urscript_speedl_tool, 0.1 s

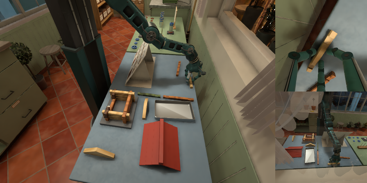R 361 646 748, -1 100 0, -99 -1 15, 35, tips 0 -25 153, 22 13 153, -23 13 153. Base. Camera 666, -2 71 70, 100 3 0

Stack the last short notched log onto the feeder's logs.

speedl(in_tool([-0.002, -0.003, 0.004, 0.00, 0.00, 0.00]), a=5)
rq_move(213)
set_thumb([0.000, 0.014, 0.002])
set_index([-0.021, -0.011, 0.000])
set_middle([0.015, -0.008, 0.003])
set_base([0.000, 0.000, 0.00])
